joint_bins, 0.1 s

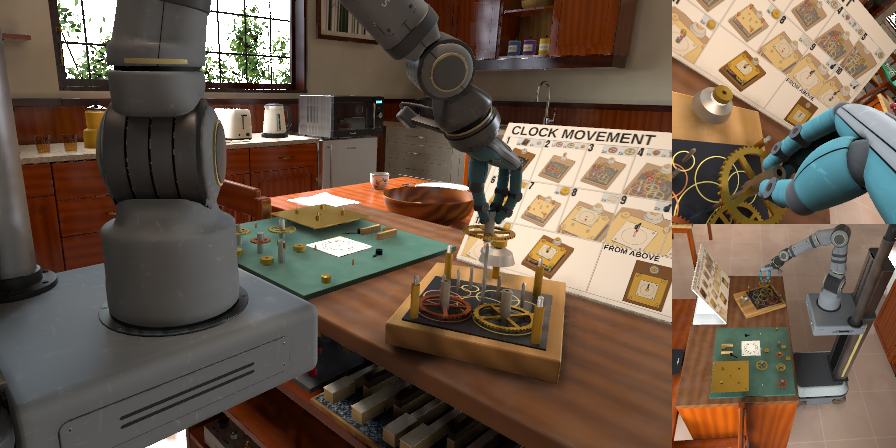R joints -51 -3 -76 130 15 12 -19, 436 -140 168, 5 3 -100, 95 -32 3, 5, tips 12 30 104, 20 48 105, 5 47 105. Torso joints 591. Base. Camera -146 -468 323, 66 71 -26, 74 -68 1

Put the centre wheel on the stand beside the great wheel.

140 133 139 128 151 129 107 0 128 128 128 128 128 128 128 128 128 128 128 128 128
